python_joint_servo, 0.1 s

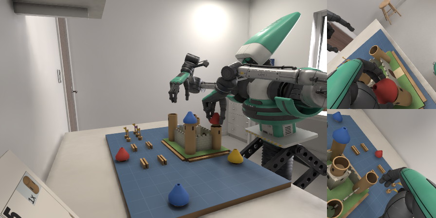R joints 99 50 -59 120 80 -88 38, 470 -97 223, 1 -1 -100, 87 50 0, 79, tips 15 -1 125, 24 94 126, 7 94 125, -10 40 66, -21 39 59. L joints 123 68 -96 128 119 -62 -24, 382 108 157, 2 0 -100, -15 99 0, 47, tips 16 -15 124, 24 -77 125, 6 -76 125, -10 -43 56, -22 -42 51. Torso joints 188. Base. Camera 753 832 347, -20 -96 -18, -98 21 -3
right.servo_j([1.728, 0.880, -1.028, 2.098, 1.392, -1.528, 0.657])
right.gripper.move(0.079)
right.move_thumb(0.015, -0.001, 0.125)
right.move_index(0.024, 0.094, 0.126)
right.move_middle(0.007, 0.094, 0.125)
right.move_ring(-0.010, 0.040, 0.066)
right.move_little(-0.021, 0.039, 0.059)
left.servo_j([2.144, 1.192, -1.670, 2.238, 2.071, -1.077, -0.419])
left.gripper.move(0.047)
left.move_thumb(0.016, -0.015, 0.124)
left.move_index(0.024, -0.077, 0.125)
left.move_middle(0.006, -0.076, 0.125)
left.move_ring(-0.010, -0.043, 0.056)
left.move_little(-0.022, -0.042, 0.051)
torso.move(0.188)
base.move(0.000, 0.000, 0.000)

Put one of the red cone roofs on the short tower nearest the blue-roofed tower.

right.servo_j([1.727, 0.880, -1.027, 2.098, 1.392, -1.528, 0.656])
right.gripper.move(0.080)
right.move_thumb(0.015, 0.000, 0.125)
right.move_ring(-0.010, 0.040, 0.065)
left.servo_j([2.139, 1.206, -1.672, 2.261, 2.042, -1.053, -0.419])
left.gripper.move(0.032)
left.move_thumb(0.017, -0.022, 0.124)
left.move_index(0.024, -0.074, 0.125)
left.move_middle(0.006, -0.072, 0.124)
left.move_little(-0.021, -0.042, 0.051)
